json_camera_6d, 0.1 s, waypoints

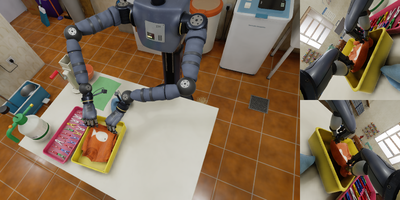R -325 148 1048, 0 80 60, 29 57 -77, 0, tips 16 42 125, 22 54 127, 3 47 125, -13 47 122, -27 49 109. L -211 171 1018, 0 81 59, 80 -35 48, 0, tips 16 -47 122, 23 -53 127, 6 -44 124, -12 -47 122, -28 -49 109. Base. Camera 1879, -12 -53 -84
{"right": {"position": [-0.325, 0.148, 1.048], "rotation": [0.956, -0.176, 0.235, 0.294, 0.569, -0.768], "gripper": 0.000, "thumb": [0.016, 0.042, 0.125], "index": [0.022, 0.054, 0.127], "middle": [0.003, 0.047, 0.125], "ring": [-0.013, 0.047, 0.122], "little": [-0.027, 0.049, 0.109]}, "left": {"position": [-0.211, 0.171, 1.018], "rotation": [-0.597, -0.475, 0.646, 0.802, -0.354, 0.481], "gripper": 0.000, "thumb": [0.016, -0.047, 0.122], "index": [0.023, -0.053, 0.127], "middle": [0.006, -0.044, 0.124], "ring": [-0.012, -0.047, 0.122], "little": [-0.028, -0.049, 0.109]}, "base": [0.000, 0.000, 0.000]}

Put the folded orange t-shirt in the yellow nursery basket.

{"right": {"position": [-0.323, 0.148, 1.055], "rotation": [0.956, -0.192, 0.224, 0.295, 0.590, -0.751], "gripper": 0.000, "thumb": [0.020, 0.077, 0.106], "index": [0.019, 0.032, 0.116], "middle": [0.005, 0.037, 0.120], "ring": [-0.013, 0.047, 0.122], "little": [-0.028, 0.049, 0.109]}, "left": {"position": [-0.210, 0.170, 1.025], "rotation": [-0.597, -0.491, 0.634, 0.802, -0.375, 0.465], "gripper": 0.000, "thumb": [0.020, -0.075, 0.106], "index": [0.019, -0.030, 0.116], "middle": [0.005, -0.037, 0.120], "ring": [-0.012, -0.048, 0.122], "little": [-0.028, -0.050, 0.109]}, "base": [0.000, 0.000, 0.000]}
